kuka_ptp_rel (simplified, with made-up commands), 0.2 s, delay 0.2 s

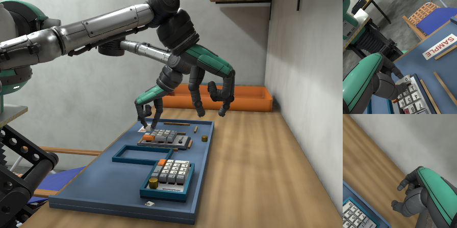R joints 79 54 -60 97 -122 77 -142, 606 -249 195, 0 0 -100, 100 0 0, 14, tips 15 26 124, 15 67 125, 6 43 75, -10 41 66, -22 39 60. L joints 92 14 -97 64 110 -110 -142, 468 72 66, 0 0 -100, 97 -25 0, 2, tips 15 -35 124, 16 -59 125, 6 -45 63, -10 -43 55, -22 -42 51. Torso joints 235. Base. Camera 498 -825 347, 4 96 -27, 100 -5 -1

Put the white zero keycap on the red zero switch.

R: GRIP(14.6)
L: PTP_REL {A1 -0.48, A2 -0.21, A3 -0.01, A4 -0.78, A5 -0.17, A6 0.37, A7 0.10}
L: GRIP(0.0)
